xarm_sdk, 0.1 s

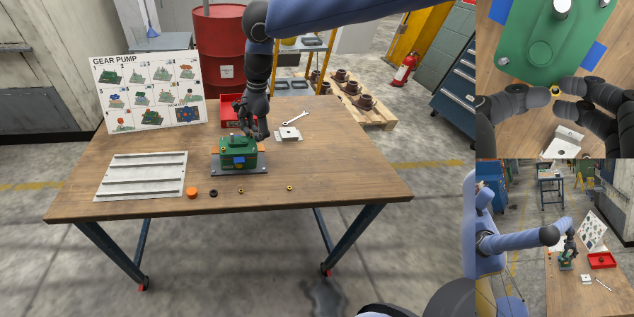R 716 -203 98, 0 1 -100, 96 28 0, 4, tips 0 -15 159, 15 13 161, -15 8 159. Base. Head -12 45. Camera 136 -23 586, 69 -15 -71, -21 -98 0
arm.set_servo_cartesian([715.8, -202.5, 98.3, 179.7, -0.4, 106.0])
arm.set_gripper_position(21)
arm.move_thumb(0.0, -15.3, 158.6)
arm.move_index(15.2, 13.4, 160.9)
arm.move_middle(-15.2, 8.5, 158.9)
base.move(0.0, 0.0, 0.0)
head.move(-12.2, 44.6)

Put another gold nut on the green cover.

arm.set_servo_cartesian([716.0, -203.2, 98.2, 179.7, -0.4, 106.0])
arm.set_gripper_position(0)
arm.move_thumb(0.0, -12.2, 157.1)
arm.move_index(15.2, 8.9, 158.9)
arm.move_middle(-15.2, 8.5, 158.8)
